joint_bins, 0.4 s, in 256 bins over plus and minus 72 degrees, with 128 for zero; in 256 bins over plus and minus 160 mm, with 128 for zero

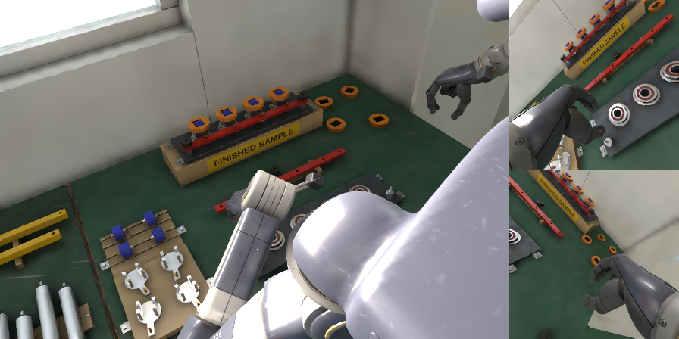R joints 95 65 -72 107 76 -76 -10, 419 -401 153, 0 0 -100, 97 24 0, 35, tips 15 22 124, 23 72 126, 6 72 125, -10 40 66, -22 39 59. L joints 61 47 -90 126 25 -89 45, 413 146 89, 0 0 -100, -99 11 0, 34, tips 15 -22 124, 24 -71 125, 7 -71 125, -10 -41 64, -22 -40 57. Torso joints 598. Base. Camera -83 385 760, 66 -33 -68, -51 -86 -8

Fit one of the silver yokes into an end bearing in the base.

128 128 128 128 128 128 128 91 128 128 128 128 128 128 128 128 128 128 128 128 128 128 128 164 148 134 110 206 157 29 125 128 133 128 128 123 128 128 123 128 128 129 129 128 129 128 128 128 128 128
